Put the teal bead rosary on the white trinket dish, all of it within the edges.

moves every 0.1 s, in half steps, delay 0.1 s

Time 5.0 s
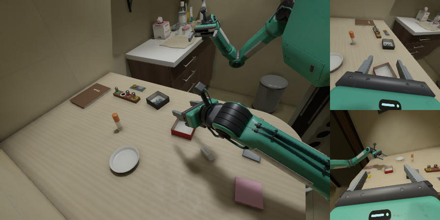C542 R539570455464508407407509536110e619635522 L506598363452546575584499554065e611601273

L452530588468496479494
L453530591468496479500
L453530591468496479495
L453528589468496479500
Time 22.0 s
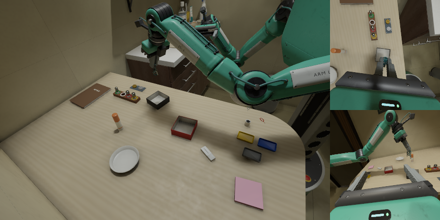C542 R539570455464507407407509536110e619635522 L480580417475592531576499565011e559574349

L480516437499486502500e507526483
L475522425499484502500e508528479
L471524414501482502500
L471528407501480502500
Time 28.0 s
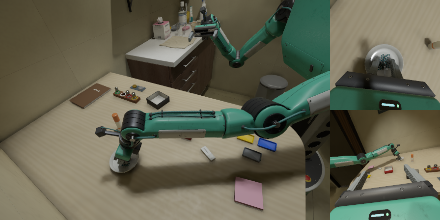C542 R539570455464507407407509536110e619635522 L446630334455589508518500598032e564585330

L504478499
L504466499
L508450500500502500500
L515444498499502498528
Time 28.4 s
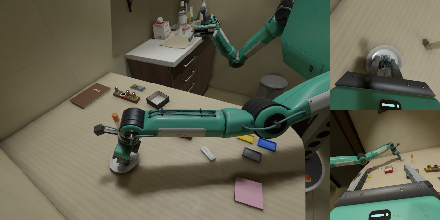C542 R539570455464507407407509536110e619635522 L446628333455589508518500598032e564584330

L522438495499504498500
L531432494501504498540
L539430492501506496529
L541428492501506496532
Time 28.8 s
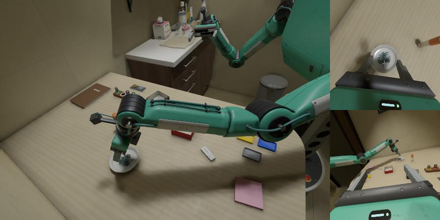C542 R539570455464507407407509536110e619635522 L449616333456590508520501598069e565585326

L537438493499506498500
L530450496499504498500e503490480
L521466497
L513478497501502498500
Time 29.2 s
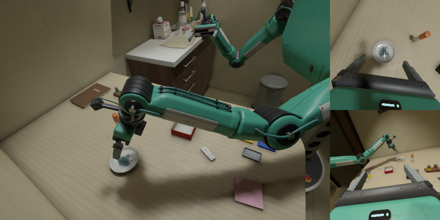C542 R539570455464507407407509536110e619635522 L457602332459590510525501597109e566585321

hold
L504496499
hold
hold
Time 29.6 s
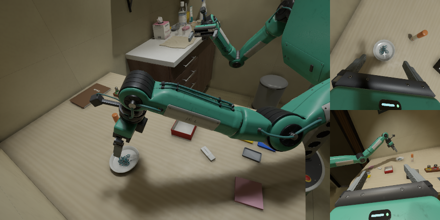C542 R539570455464507407407509536110e619635522 L458599331460591510525500597109e567584320

hold
hold
hold
hold
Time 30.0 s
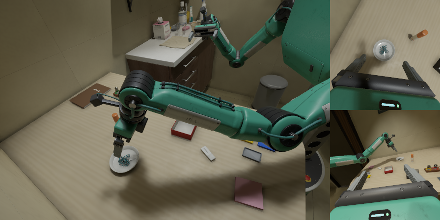C542 R539570455464507407407509536110e619635522 L458599331460591510525500597109e567585319

hold
hold
hold
hold
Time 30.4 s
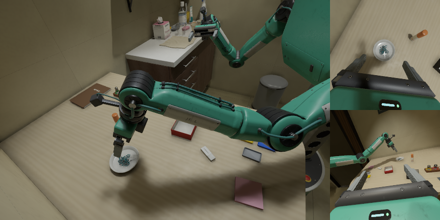C542 R539570455464507407407509536110e619635522 L458599331460591510525500597109e567585319

done
